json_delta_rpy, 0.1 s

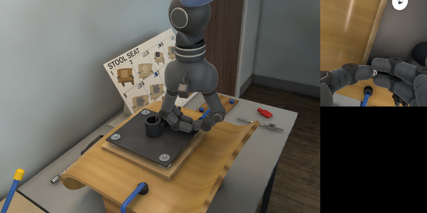R 406 -584 231, -1 0 -100, 81 -59 -1, 0, tips 0 -12 158, 15 6 158, -15 10 161. Base. Camera 601 -107 625, -21 -81 -54, -95 29 -7

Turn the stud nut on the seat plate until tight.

{"arm": {"position": {"x": -0.1, "y": 0.5, "z": -0.1}, "rotation": {"roll": 0.1, "pitch": 0.1, "yaw": 4.1}, "thumb": {"thumb_x": 0.0, "thumb_y": -4.5, "thumb_z": 1.5}, "index": {"index_x": 0.0, "index_y": 4.1, "index_z": 1.0}, "middle": {"middle_x": 0.0, "middle_y": 4.6, "middle_z": 1.1}}}
